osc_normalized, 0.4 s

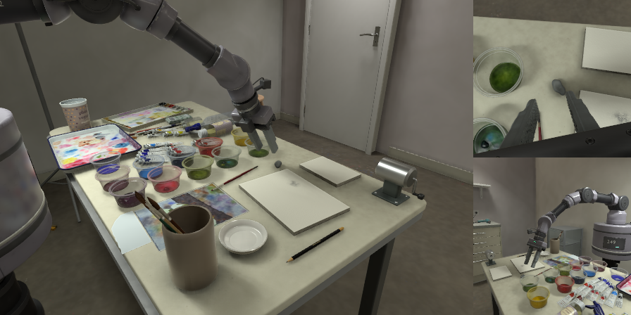R 609 -438 76, 42 -16 -89, -19 -98 9, 44. Camera -146 -744 430, 79 43 -43, 46 -89 -4

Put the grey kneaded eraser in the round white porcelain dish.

[0.112, -0.134, -0.205, 0.056, -0.245, -0.240, 0.20]
